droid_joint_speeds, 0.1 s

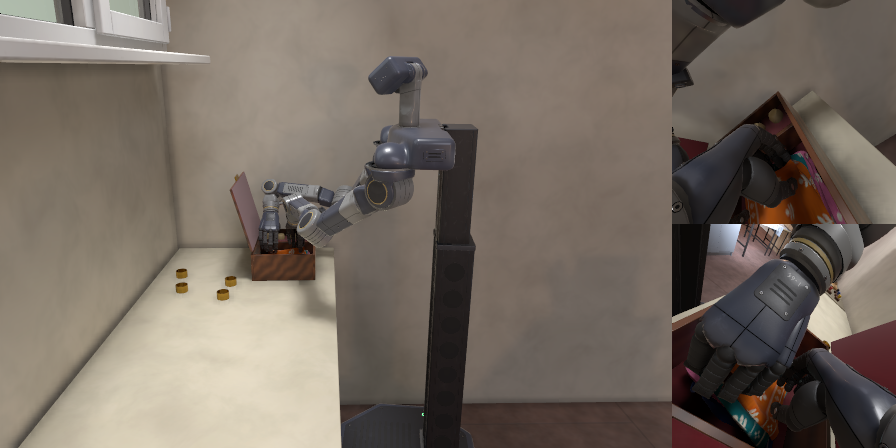R joints 39 55 -43 47 70 -103 -103, 523 -300 872, 0 1 -100, -15 99 1, 23, tips 15 28 125, 21 65 126, 4 65 126, -13 66 121, -28 68 110. L joints -35 60 -50 38 56 -53 -24, 424 -316 871, 0 -1 -100, -14 99 -1, 23, tips 15 -28 125, 21 -66 125, 4 -66 125, -13 -66 121, -28 -68 110. Torso joints 615. Base. Camera 69 1541 1542, 11 -95 -29, -99 -12 0

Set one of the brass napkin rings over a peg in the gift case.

[0.00, 0.05, 0.04, 0.11, 0.03, -0.10, 0.12, 0.77, 0.000, 0.000, 0.000, 0.000, 0.000, 0.000, 0.000, 0.000, 0.000, 0.000, 0.000, 0.000, 0.000, 0.000, 0.000, 0.05, 0.03, -0.01, 0.17, -0.05, -0.13, 0.12, 0.76, 0.000, 0.000, 0.000, 0.000, 0.000, 0.000, 0.000, 0.000, 0.000, 0.000, 0.000, 0.000, 0.000, 0.000, 0.000, 0.000, 0.000, 0.000, 0.00]
